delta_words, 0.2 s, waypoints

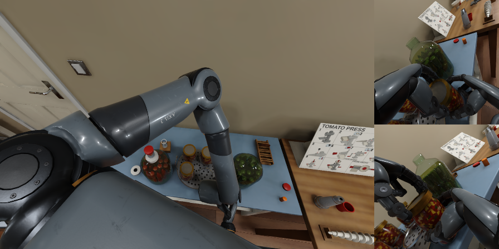R 174 774 142, -45 22 87, 89 0 46, 70, tips 17 4 124, 28 90 125, 6 91 124, -13 42 57. L 170 704 146, -1 100 -1, -77 -1 -63, 72, tips 18 -4 124, 28 -92 125, 6 -92 125, -14 -43 56. Base. Head 25 53. Camera 834, 0 80 60, 100 0 0

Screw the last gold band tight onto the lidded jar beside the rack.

R right 0 tipaway 0 close 15t503540494i499481499m500481497r500499500 L right 0 ccw 21 open 20t499511500i501488500m500488500r500501505 B500500500
